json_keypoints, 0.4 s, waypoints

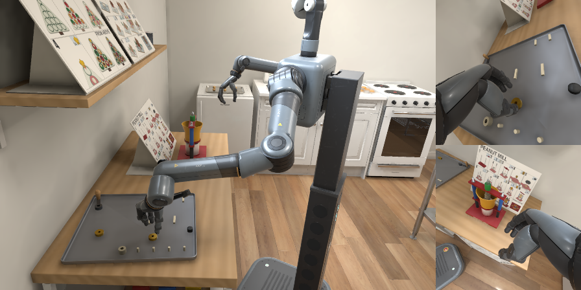R 514 -255 273, -32 13 -94, 83 51 -21, 40, tips 17 18 124, 26 75 125, 6 75 124, -15 75 121. L 344 609 59, 0 -1 -100, -92 38 -1, 40, tips 16 -18 124, 26 -75 125, 6 -75 125, -13 -40 67. Base. Camera -257 1271 739, 44 -81 -40, -87 -49 3
{"right": {"points": [551.8, -270.6, 385.8, 488.7, -270.2, 279.5, 538.6, -239.6, 266.8], "thumb": [16.5, 18.5, 123.8], "index": [26.1, 75.0, 124.5], "middle": [5.6, 74.8, 124.5], "ring": [-15.1, 75.2, 121.2]}, "left": {"points": [343.6, 610.5, 178.8, 316.2, 620.8, 58.6, 372.0, 597.8, 59.1], "thumb": [16.4, -18.1, 123.6], "index": [26.1, -74.8, 124.8], "middle": [5.6, -75.0, 124.5], "ring": [-13.1, -40.3, 66.6]}, "base": [0.0, 0.0, 0.000]}

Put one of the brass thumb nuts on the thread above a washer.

{"right": {"points": [551.8, -270.1, 385.3, 489.0, -270.3, 278.9, 538.3, -240.2, 266.2], "thumb": [16.6, 18.2, 123.9], "index": [26.0, 75.5, 124.7], "middle": [5.6, 74.5, 124.2], "ring": [-15.5, 75.5, 121.2]}, "left": {"points": [340.8, 617.1, 170.2, 313.1, 628.0, 50.1, 368.6, 605.3, 50.3], "thumb": [16.5, -18.0, 123.6], "index": [26.3, -74.4, 124.8], "middle": [5.6, -74.6, 124.4], "ring": [-13.2, -40.4, 66.4]}, "base": [0.0, 0.2, 0.000]}
